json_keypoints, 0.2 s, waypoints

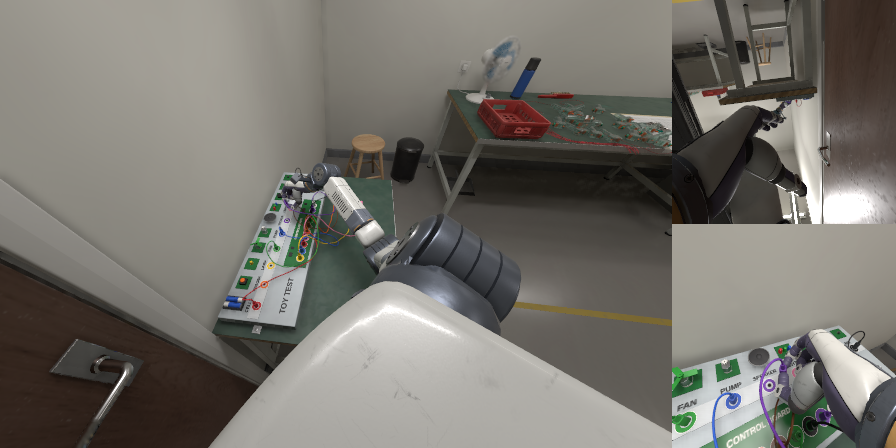R 593 -458 845, 17 43 -88, 96 -26 6, 1, tips 16 34 106, 18 56 109, 7 45 63, -10 43 56, -22 42 51. L 92 278 735, 68 -20 70, -24 85 47, 96, tips 15 12 123, 21 -106 124, 4 -106 125, -13 -107 122, -28 -104 102. Base. Head -55 48. Camera 95 -64 1429, 38 -54 -75, -82 -57 0
{"right": {"points": [572.5, -510.1, 951.0, 583.2, -455.2, 844.3, 603.6, -460.7, 845.6], "thumb": [16.3, 34.4, 106.2], "index": [18.4, 56.2, 108.6], "middle": [6.5, 45.1, 62.7], "ring": [-9.9, 43.0, 56.0], "little": [-22.0, 42.0, 50.8]}, "left": {"points": [10.1, 301.6, 651.2, 78.4, 327.1, 762.7, 106.0, 228.6, 708.0], "thumb": [15.0, 12.0, 123.1], "index": [21.1, -105.7, 124.2], "middle": [4.0, -106.2, 125.3], "ring": [-12.5, -106.9, 121.5], "little": [-28.2, -104.4, 102.2]}, "base": [0.0, 0.0, 0.000], "head": [-0.961, 0.844]}

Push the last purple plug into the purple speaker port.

{"right": {"points": [577.4, -496.1, 922.2, 588.7, -435.0, 819.1, 607.8, -440.7, 819.7], "thumb": [16.5, 38.4, 104.2], "index": [19.4, 51.1, 105.5], "middle": [6.5, 44.4, 62.9], "ring": [-9.9, 43.1, 55.6], "little": [-21.6, 42.0, 50.9]}, "left": {"points": [10.1, 301.5, 651.2, 78.4, 326.9, 762.8, 106.0, 228.5, 708.0]}, "base": [-0.1, 0.0, 0.000], "head": [-0.958, 0.843]}
